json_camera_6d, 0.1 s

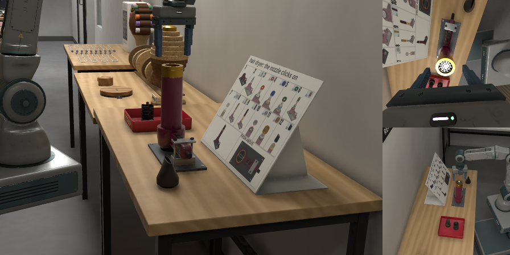R -49 -206 1393, -4 96 27, -84 12 -54, 80. Base. Camera 471, 3 -96 -27
{"arm": {"position": [-0.049, -0.206, 1.393], "rotation": [0.547, 0.244, -0.801, -0.837, 0.118, -0.535], "gripper": 0.080}, "base": [0.000, 0.000, 0.000]}

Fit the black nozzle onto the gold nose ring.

{"arm": {"position": [-0.048, -0.205, 1.359], "rotation": [0.656, 0.224, -0.721, -0.754, 0.150, -0.640], "gripper": 0.080}, "base": [0.000, 0.000, 0.000]}
